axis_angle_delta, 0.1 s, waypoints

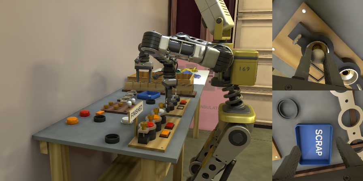R 498 -168 128, 0 0 -100, 100 -2 0, 68. L 298 34 69, 0 0 -100, 49 -87 0, 23. Base. Camera 65 1339 417, 30 -93 -22, -95 -31 0

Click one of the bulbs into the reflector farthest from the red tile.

right position: 0.0 0.1 0.0
left position: 0.0 0.0 -1.0; rotation: 0.58 -0.29 0.76 0.8; gripper: 1.4
base: 0.0 0.0 0.0
